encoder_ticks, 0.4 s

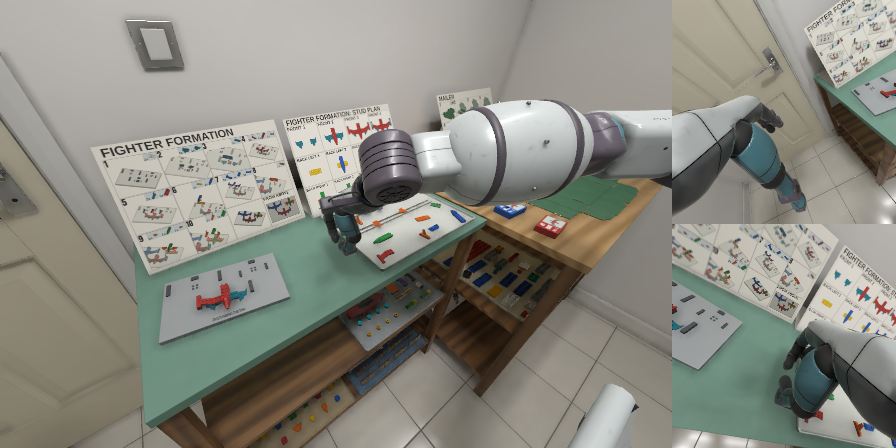R joints 150 75 -115 137 58 -74 76, 607 -298 76, -2 1 -100, 99 -16 -2, 3, tips 24 42 133, 27 75 135, 9 54 92. L joints 120 86 -54 137 83 -87 51, 541 346 245, 0 0 -100, -100 0 0, 119, tips 22 14 152, 30 -130 154, 6 -130 154. Torso joints 283. Base. Head -34 36. Camera 251 -49 448, 68 -45 -58, -55 -83 0
3756,2905,744,3607,2712,1209,2917,3,24,42,133,27,75,135,9,54,92,3413,3025,1429,3612,2988,1058,2627,119,22,14,152,30,-130,154,6,-130,154,283,0,0,2048,1665,2454

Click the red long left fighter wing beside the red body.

3753,3068,763,3581,2743,1246,2726,3,24,41,133,26,75,135,9,54,93,3414,3023,1430,3611,2989,1055,2627,119,22,14,152,30,-130,154,6,-130,154,281,0,0,2048,1667,2455
